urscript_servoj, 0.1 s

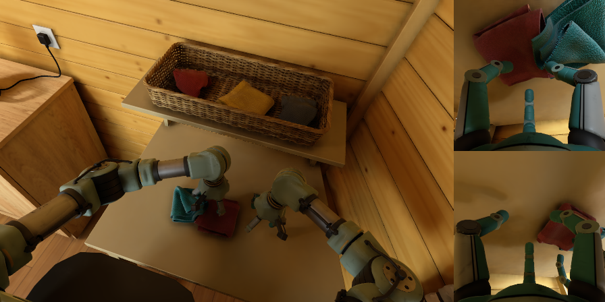R joints 74 46 -89 96 109 -87 -17, 503 -224 71, 0 17 -99, -3 98 17, 76, tips 0 -46 147, 39 23 146, -40 23 147. L joints 63 -1 -70 74 95 -119 30, 521 -68 68, 6 -3 -100, -22 97 -4, 61, tips 0 38 146, 34 -19 146, -34 -20 146. Torso joints 349. Base. Camera 118 -174 874, 60 13 -79, 29 -95 7
servoj([1.2952, 0.8018, -1.5610, 1.6822, 1.9075, -1.5129, -0.2905]) # right
rq_move(119) # right
set_thumb([0.000, -0.046, 0.147]) # right
set_index([0.039, 0.023, 0.146]) # right
set_middle([-0.040, 0.023, 0.147]) # right
servoj([1.0955, -0.0091, -1.2223, 1.2910, 1.6667, -2.0773, 0.5200]) # left
rq_move(145) # left
set_thumb([0.000, 0.038, 0.146]) # left
set_index([0.034, -0.019, 0.146]) # left
set_middle([-0.034, -0.020, 0.146]) # left
set_torso([0.349])
set_base([0.000, 0.000, 0.0000])

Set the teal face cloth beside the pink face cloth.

set_index([0.040, 0.023, 0.146]) # right
servoj([1.1177, -0.0034, -1.2232, 1.3060, 1.7026, -2.0980, 0.5432]) # left
set_thumb([0.000, 0.039, 0.146]) # left
set_base([0.000, 0.000, -0.0003])
